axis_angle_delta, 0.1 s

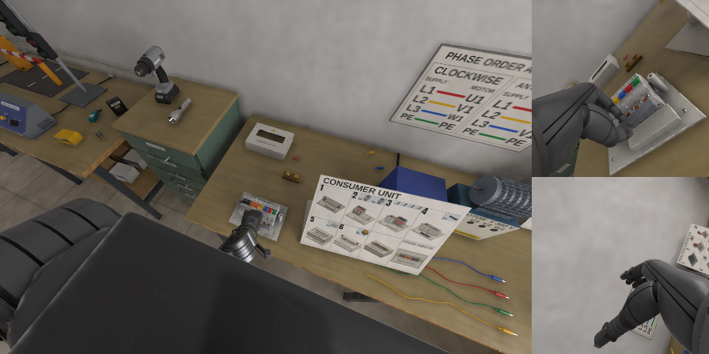R 447 -383 1532, 85 52 8, 53 -84 -15, 81, tips 13 -10 103, 18 89 104, 3 89 105, -11 90 102, -24 88 86. L 321 146 859, 17 12 -98, -98 -7 -18, 2, tips 13 -27 104, 14 -47 105, 5 -38 53, -8 -36 47, -18 -35 43. Base. Head 22 58. Camera 115 23 1554, 49 20 -85, 38 -93 0

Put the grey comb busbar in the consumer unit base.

right position: 0.0 0.1 0.0; rotation: -0.83 -0.49 0.26 0.1
left position: -0.2 -0.1 -3.0; rotation: 0.06 0.28 0.96 0.5; gripper: 0.0; thumb: 0.1 -1.4 -0.4; index: 0.2 1.3 -0.5; middle: 0.0 0.0 0.0; ring: 0.0 0.0 0.0; little: 0.0 0.0 0.1
base: 0.0 0.0 0.0
head: -0.1 0.0
